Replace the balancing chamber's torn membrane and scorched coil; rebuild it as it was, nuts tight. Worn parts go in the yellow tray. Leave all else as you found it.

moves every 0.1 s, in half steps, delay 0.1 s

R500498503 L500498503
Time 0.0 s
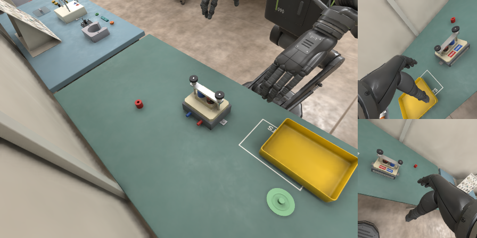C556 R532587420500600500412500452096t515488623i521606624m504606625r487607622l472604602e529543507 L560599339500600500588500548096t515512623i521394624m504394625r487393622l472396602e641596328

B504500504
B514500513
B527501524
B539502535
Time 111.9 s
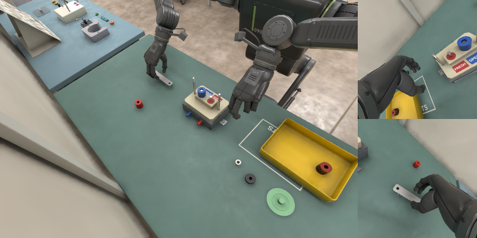C556 R465642407500600500427500431029t515525624i524569625m506569625r490540566l478539559e474584503 L536623340507600493573500569047t516484624i524422626m506422626r490460566l478461559e617558318

L417494569499500498500e391482546
L423502564e401490549
L433512557
L458526537
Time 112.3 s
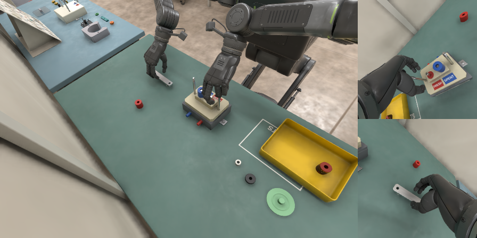C556 R465642408500600500427500431029t515525624i524569625m506569625r490540566l478539559e474584503 L518622355509599491572500569047t516484624i524422626m506422626r490460566l478461559e593553328

L483540517
L498542504
L503536500
L503526500
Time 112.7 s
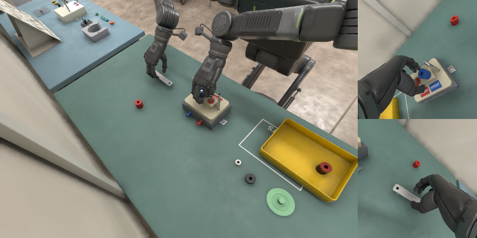C556 R465642408500600500427500431029t515525624i524569625m506569625r490540566l478539559e474584503 L512630360508599492573500569047t516484624i524422626m506422626r490460566l478461559e584557331

L503518500
L503508500
hold
hold
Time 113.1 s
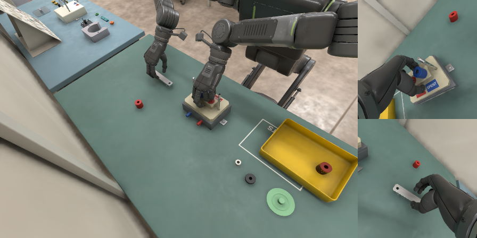C556 R465642408500600500427500431029t515525624i524569625m506569625r490540566l478539559e474584503 L512634360508599492573500569047t516484624i524422626m506422626r490460566l478461559e582559331

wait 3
L504496499
hold
L504498499
hold
hold
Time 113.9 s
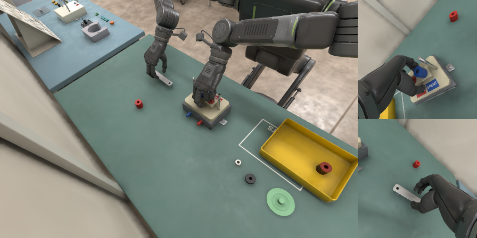C556 R465642408500600500427500431029t515525624i524569625m506569625r490540566l478539559e474584503 L512634360508599491573500569047t516484624i524422626m506422626r490460566l478461559e583559331

Rt500494500i500505500m500506500 Lt499495500i500506500m500506500
Rt500489500i500511500m500511500
Rt500484500i500515500m500515500 Lt500495500i500506500m500506500
Rt500483500i500517500m500517500 Lt500496500i500506500m500506500
Rt500484500i500515500m500515500 Lt500496500i500501500m500501500
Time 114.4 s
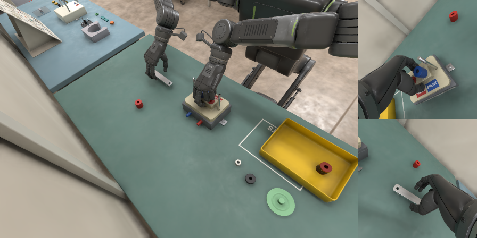C556 R465642408500600500427500431050t515515625i524580625m506580626r490540566l478539559e474584503 L512634360508599492573500569037t515480624i524427626m506427626r490460566l478461559e583559331

Lt500499499i500502499m500502499
L503498500t501489497i499506498m500506497r500500498l501500499
Lt502479494i498512497m499512496r500500497l501500497
Lt503472492i498515496m499515495
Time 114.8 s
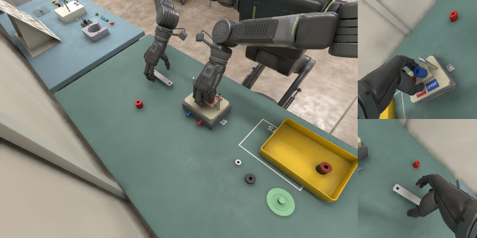C556 R465642408500600500427500431080t515499625i524594625m506594626r490540566l478539559e474584503 L512634360508599492573500569035t515478624i524429625m507429625r490460566l479461559e583559331

R503496500 L501494502r500500497l501500497
R504490499 L503484500r500500497
R508482494500498500500 L503468500l500500498
R519472485500496500500 L503446500r500500497l500500498
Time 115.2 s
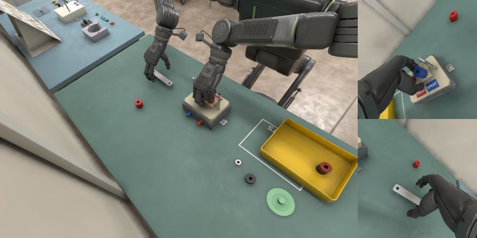C556 R465641407500600500427500431081t515498625i524594625m506594626r490540566l478539559e474584503 L512633360508599492573500569032t515477624i523430625m506430625r490460562l479461555e583559331

R528466475500496500500 L503430500
R538462464500494500500 L503424500t502473491r500499497l500499498
R546460455500492500500 L503424500
R551462451500490500500e493458444 L503426500
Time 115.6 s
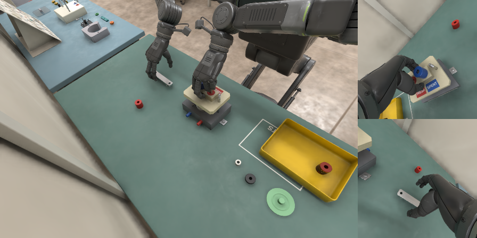C556 R471634401500600500430500428081t515498625i524594625m506594626r490540566l478539559e472579495 L512619360508599491573500569032t515477624i523430625m506430625r490460558l479460553e588552332

R551464449500488500500e495460443 L502428499r500499498l500499499
R552468450500486500500e496468444 L503430497
R554470449500486500500 L502438490
R554472446500486500500 L502460465t502473492r499498499l500499499
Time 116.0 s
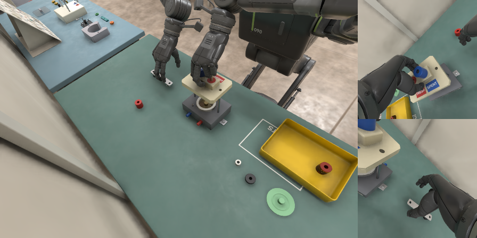C556 R481628392500600500436500423081t515498625i524594625m506594626r490540566l478539559e471573486 L512606359508599492573500569032t515477624i523430625m506430625r490459557l478459552e590548333

R556474445500486500500 L504486435e528508477
R556480445500486500500 L507512410500500500500e534522465
R556482445499486498500 L507526397e534532460
R557486446499486498500 L506536395e533540458
